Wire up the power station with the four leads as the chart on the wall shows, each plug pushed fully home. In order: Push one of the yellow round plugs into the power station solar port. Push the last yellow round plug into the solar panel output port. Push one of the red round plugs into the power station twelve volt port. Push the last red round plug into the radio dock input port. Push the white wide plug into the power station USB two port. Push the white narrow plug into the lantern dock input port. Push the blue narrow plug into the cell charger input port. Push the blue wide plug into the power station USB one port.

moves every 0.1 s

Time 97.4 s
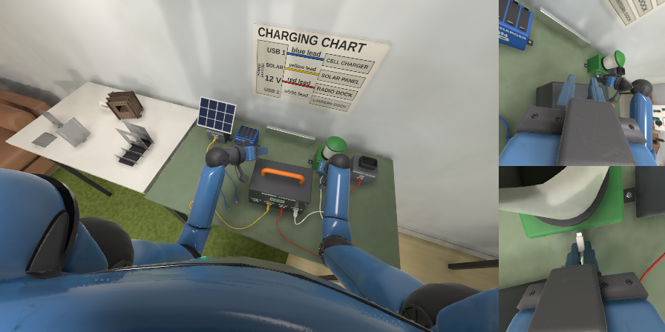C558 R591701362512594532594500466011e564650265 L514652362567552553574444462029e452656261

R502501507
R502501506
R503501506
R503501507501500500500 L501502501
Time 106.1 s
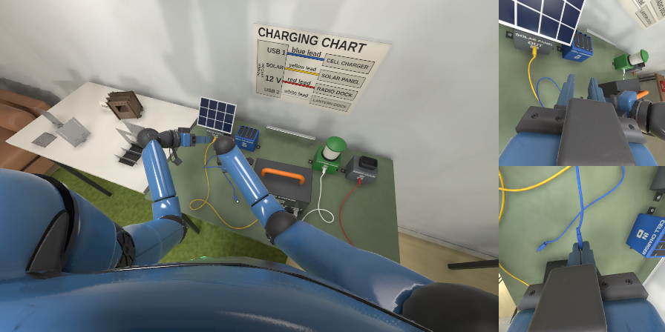C558 R479682358501598521502479598006e524638279 L454656380569555547572452450029e438651282

R502497529521474496500 L516528495493520497500
R502498527521475496500 L516527495493520497500
R502498525521475497500 L516525495493519497500
R502498522521475497500 L516524495493519497500
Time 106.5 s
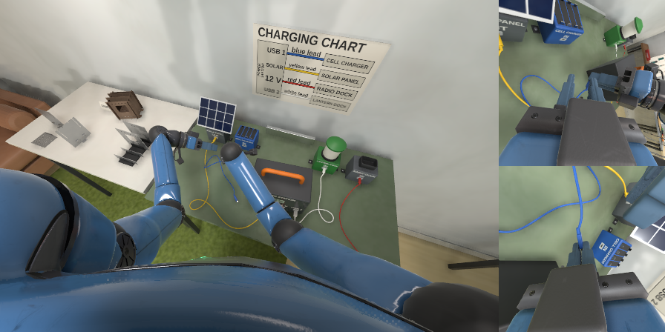C558 R480680370493587549464452580006e529642275 L461668378582555517552443436029e436645293

R501499519520477497500 L515522494494518498500
R501500517519480497500 L515518494494516498500
R500500512515485498500 L512514495495512499500
R500500508511489499500 L509509496497509499500
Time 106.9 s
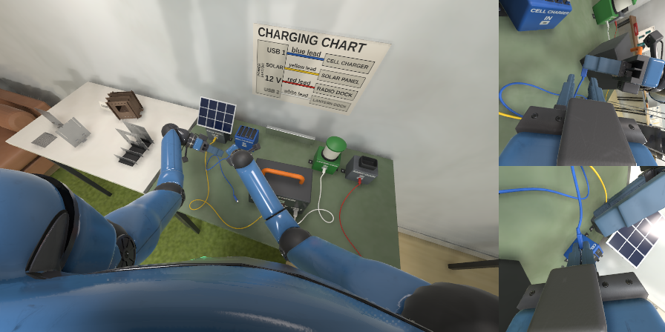C558 R481680378478571566440436548006e534646270 L468677376585551491532435431029e436638305

R499500504506494499500 L504505497
L501502500500501500500
hold
hold
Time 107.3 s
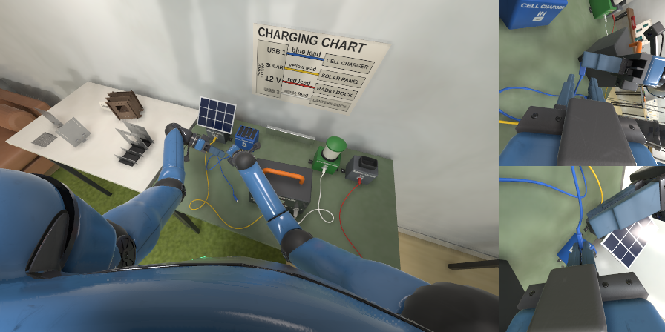C558 R481679380473566570436434538006e535647269 L470678375585550485527433430029e437637307

L506505500
L512509499
R501501500 L514510498
L512509498
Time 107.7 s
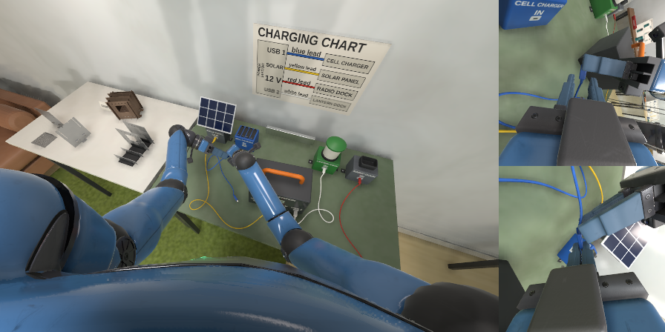C558 R481679380473567570436434539006e535647269 L474681374585551485527433431029e439638306

L510507498
L507505499
L503503500
hold
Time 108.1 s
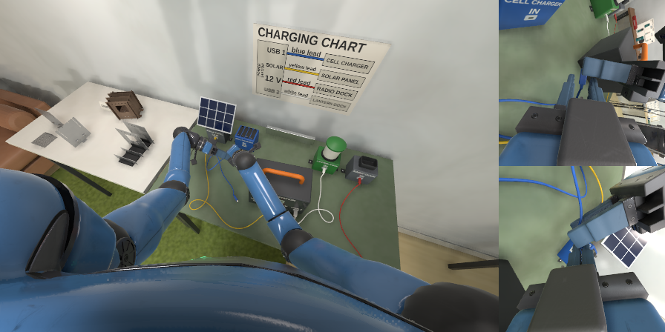C558 R481679380473567570436434539006e535647269 L477682374585551485527433431029e440638305

L500501500500500500472
hold
hold
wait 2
L500502501
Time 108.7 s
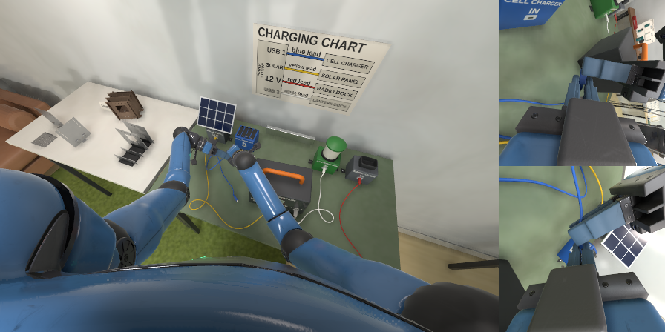C558 R481679380473567570436434539006e535647269 L477682374585551485527433431013e440639305

hold
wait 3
R500500500500499500521
hold
hold
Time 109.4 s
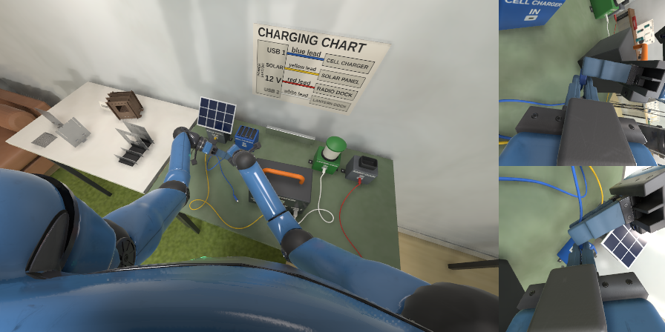C558 R481679380473567570436434538006e535647270 L477682374585550485527433431012e440638305

R499501499500500501500
L500501500
R500501500500500500500
hold
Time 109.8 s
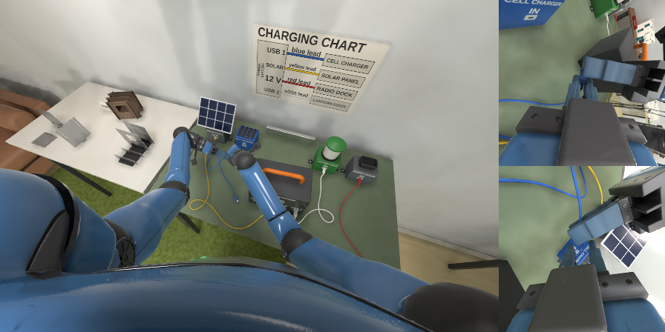C558 R481679380473566570436433538027e535647269 L477683374585551485527433431012e440638305

R500501500
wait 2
R502498496
R503493491
R505488486
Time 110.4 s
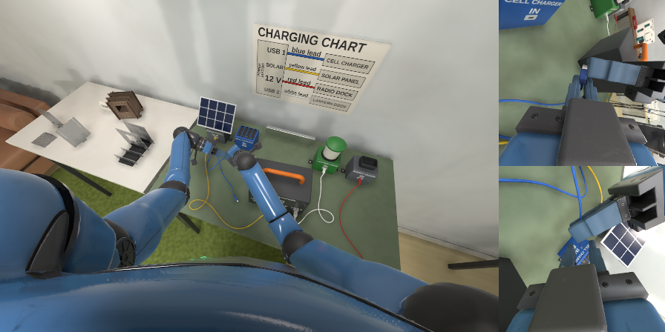C558 R481678379473566570436434538027e536648268 L477683374585551485527433431012e440638305

R507486484500501501500 L500501501
R509485490498505504500 L500501505501497505500
R513485498497510508500 L500502511502492511500
R522482509495516512500 L500503516503488517500
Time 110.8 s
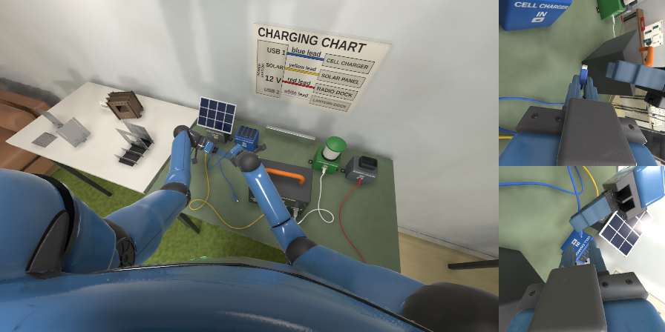C558 R486670374474566570444430545027e539650264 L477683376581558490536437431012e441640304

R532481516494520515500 L499503520504485521500
R541482519494523516500 L499503521505484523500
R548489518494524516500 L499503520505483523500
R551497513494525517500 L498504519506482523500
